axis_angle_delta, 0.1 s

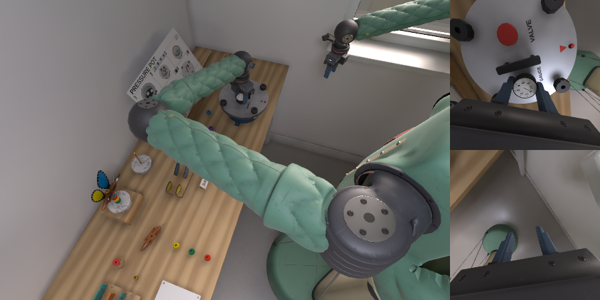R 587 -445 177, 0 1 -100, 13 -99 -1, 45. L 755 -53 135, -1 0 -100, -100 -7 1, 44. Base. Camera 125 475 1073, 42 -28 -86, -61 -79 -4

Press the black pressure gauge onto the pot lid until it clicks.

right position: 0.0 0.0 0.0; rotation: -0.93 0.37 0.06 0.1
left position: 0.0 0.0 0.1; rotation: 0.66 0.75 -0.01 0.1; gripper: 3.4
base: 0.0 0.0 0.0
